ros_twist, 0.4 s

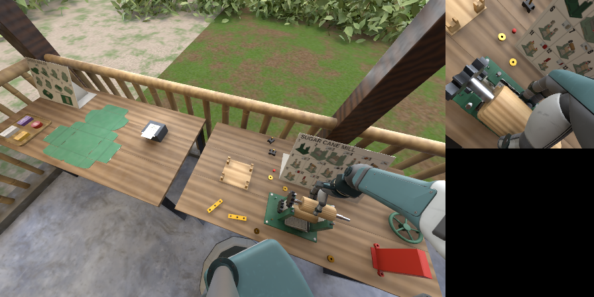R 349 231 994, -40 -45 -80, 52 60 -60, 48, tips 15 16 124, 21 78 125, 4 79 126. Base. Head 68 57. Camera -34 238 1628, 20 50 -84, 93 -37 0

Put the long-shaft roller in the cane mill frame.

twist: {linear: {x: -0.001, y: -0.002, z: -0.006}, angular: {x: 0.00, y: 0.00, z: 0.00}}
gripper: {position: 0.033}
thumb: {thumb_x: 0.000, thumb_y: 0.000, thumb_z: 0.000}
index: {index_x: 0.000, index_y: 0.000, index_z: 0.000}
middle: {middle_x: 0.000, middle_y: 0.000, middle_z: 0.000}
cmd_vel: {linear: {x: 0.000, y: 0.000}, angular: {z: 0.000}}
head: {pan: 0.00, tilt: 0.00}
